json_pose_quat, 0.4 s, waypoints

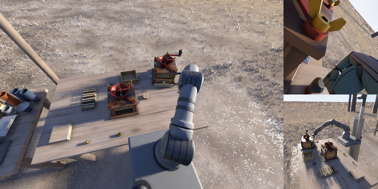R 592 -332 851, 6 -3 -100, 83 -56 6, 0, tips 19 37 68, 14 40 105, 5 37 62. Base. Head -11 54. Camera 11 143 1526, 57 -12 -81, -20 -98 0
{"arm": {"position": [0.592, -0.332, 0.851], "rotation": [0.025, 0.883, 0.468, 0.018], "gripper": 0.000, "thumb": [0.019, 0.037, 0.068], "index": [0.014, 0.040, 0.105], "middle": [0.005, 0.037, 0.062]}, "base": [0.000, 0.000, 0.000], "head": [-0.200, 0.948]}

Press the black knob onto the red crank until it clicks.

{"arm": {"position": [0.588, -0.332, 0.844], "rotation": [0.076, 0.880, 0.466, 0.039], "thumb": [0.018, 0.037, 0.068], "middle": [0.006, 0.037, 0.063]}, "head": [-0.200, 0.945]}
